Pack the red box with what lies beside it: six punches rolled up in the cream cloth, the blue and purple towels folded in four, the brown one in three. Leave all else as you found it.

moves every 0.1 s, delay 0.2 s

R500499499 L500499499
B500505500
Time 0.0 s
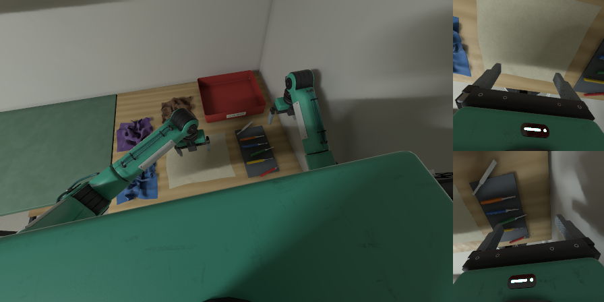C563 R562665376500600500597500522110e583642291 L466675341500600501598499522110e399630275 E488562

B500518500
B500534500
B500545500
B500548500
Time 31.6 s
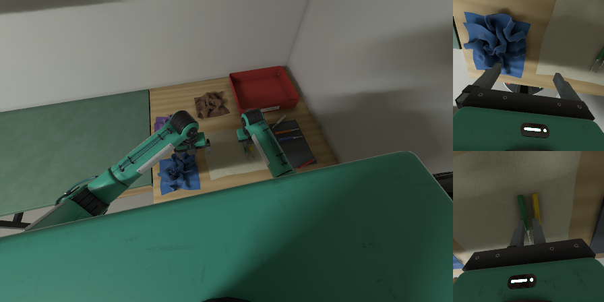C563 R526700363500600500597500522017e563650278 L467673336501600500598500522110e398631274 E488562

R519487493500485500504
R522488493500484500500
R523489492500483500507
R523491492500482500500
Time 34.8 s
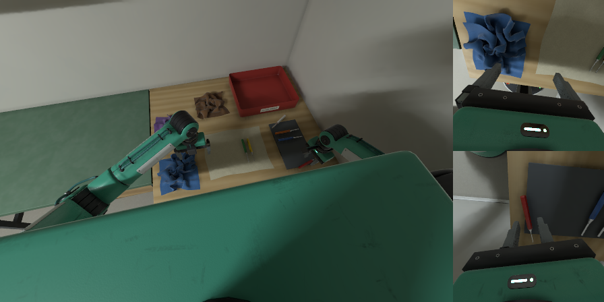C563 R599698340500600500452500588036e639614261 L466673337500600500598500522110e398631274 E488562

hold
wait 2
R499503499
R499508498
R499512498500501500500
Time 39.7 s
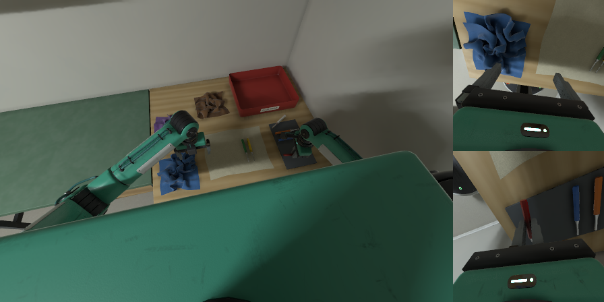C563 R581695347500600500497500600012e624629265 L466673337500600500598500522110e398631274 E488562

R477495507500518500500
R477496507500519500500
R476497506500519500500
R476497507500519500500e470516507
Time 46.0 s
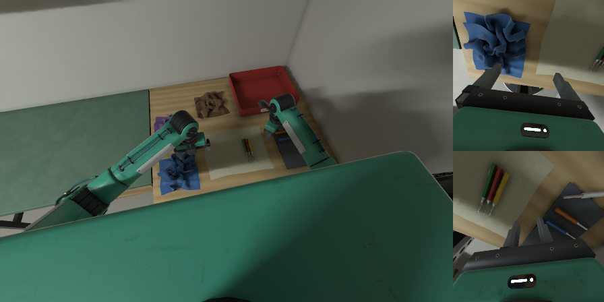C563 R554687370501600500554499584035e592642286 L466673336500600500598500522110e398631274 E488562

R524502503500481500500
R523503504500482500500
R522504504500482500500
R521505503500483500500
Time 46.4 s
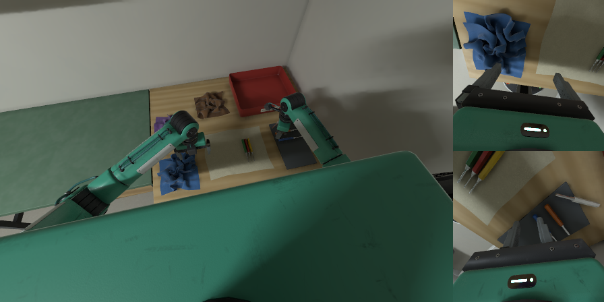C563 R565688372500600500528500596035e601638286 L466673336500600500598500522110e398631274 E488562

R520506503500484500500
R518506502500484500500
R516507502500485500500
R514508502500486500500
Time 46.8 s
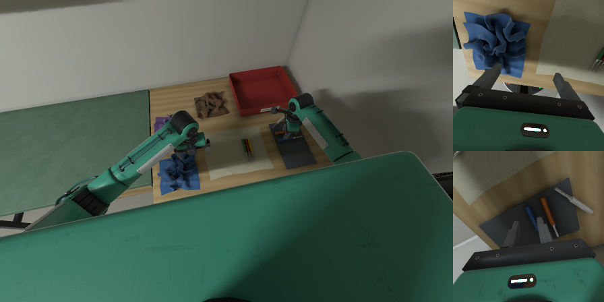C563 R574691374500600500504500600035e608633288 L466673336500600500598500522110e398631273 E488562

R511509502500488500500
R509509501501490500500
R505509500501494500500
R502508499
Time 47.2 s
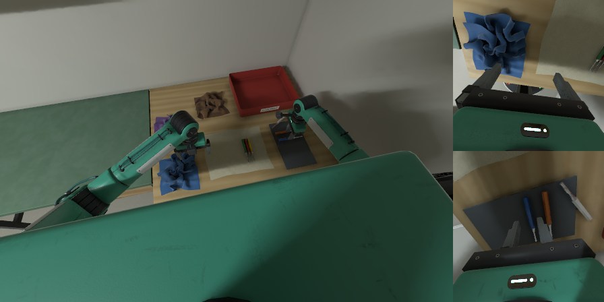C563 R580695375500600500484500599035e612630288 L466673336500600500598500522110e398631273 E488562

R500504499
hold
hold
hold
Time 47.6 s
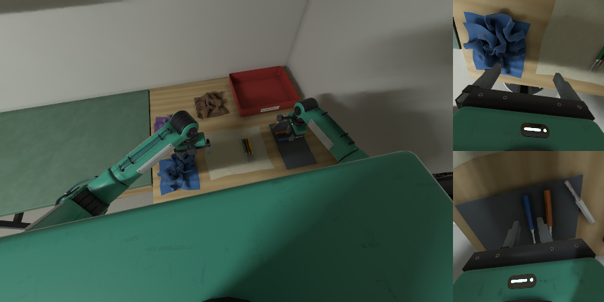C563 R581698375500600500480500598035e613630288 L466673336500600500598500522110e398631273 E488562

R500499499
R500500499
R499503499
R498507499
R499511499
R499513500
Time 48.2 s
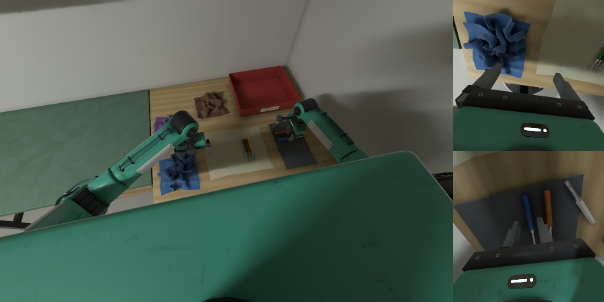C563 R581699375500600500480500598035e612630288 L466673336500600500598500522110e398631273 E488562

R499512500
R499510499
R499505499500499500500
R499501499
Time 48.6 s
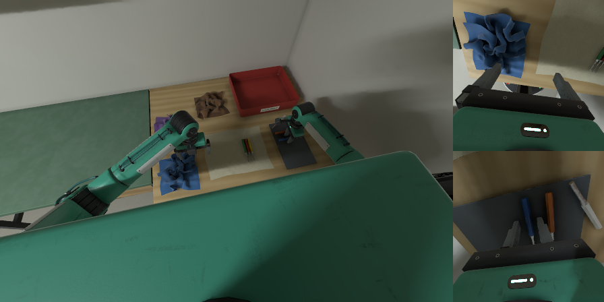C563 R581705375500600500480500598035e610631289 L466673336500600500598500522110e398631273 E488562

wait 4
R499498499
hold
hold
R499499499
hold
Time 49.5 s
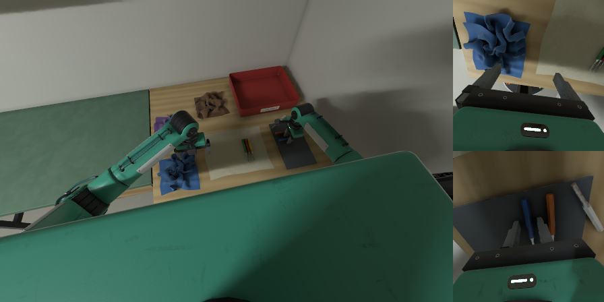C563 R580706375500600500480500598035e610632289 L466673336500600500598500522110e398631273 E488562

R499499499500500499495
hold
R499498499500500500495
hold
R500499499500500500495
hold
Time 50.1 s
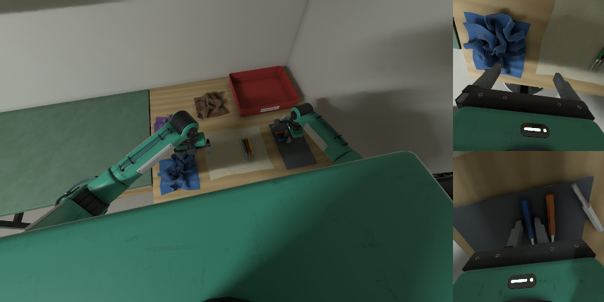C563 R580706375500600500480500598025e610632289 L466673336500600500598500522110e398631273 E488562

R499499499500500500495
hold
R499498499500500500495
hold
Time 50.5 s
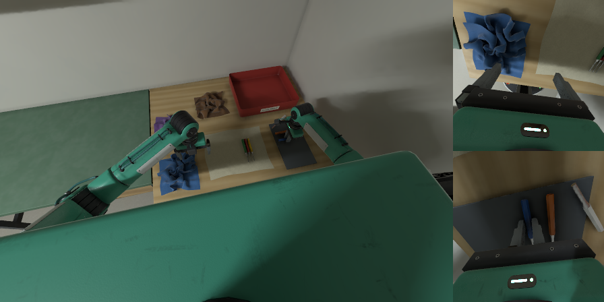C563 R580706375500600500480500598015e609632289 L466673336500600500598500522110e398631273 E488562

R500499499501500500496
hold
hold
hold
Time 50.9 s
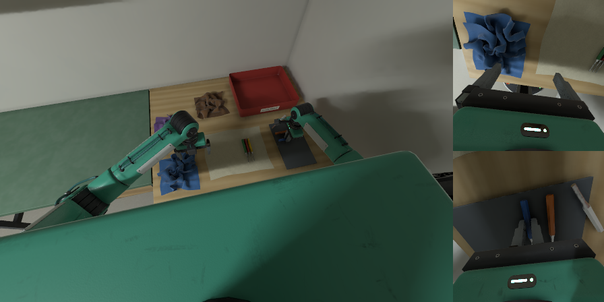C563 R580706375500600500480500598012e610632289 L466673336500600500598500522110e398631273 E488562

R499495498
R498491498
R498488499
R497487499500501500500
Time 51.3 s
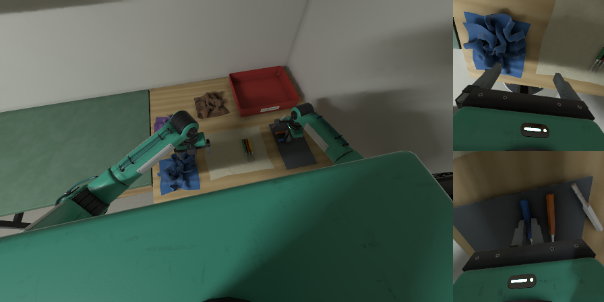C563 R580705375500600500480500598012e610632289 L466673336500600500598500522110e398631273 E488562

R495486498500504500500
R493486498500507500500e495504500
R491486497500510500500
R489486497500513500500
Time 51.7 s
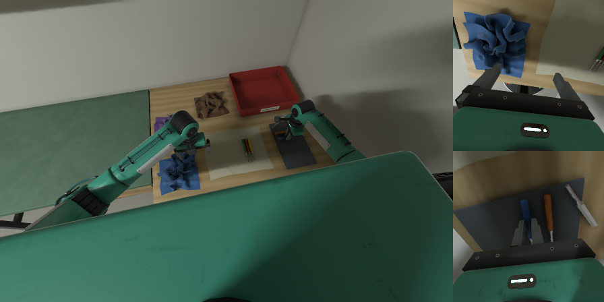C563 R579700375500600500483500599012e611631289 L466673336500600500598500522110e398631273 E488562

R487486496500514500500
R485487496500515500500
R483489495500516500500
R481490495500517500500
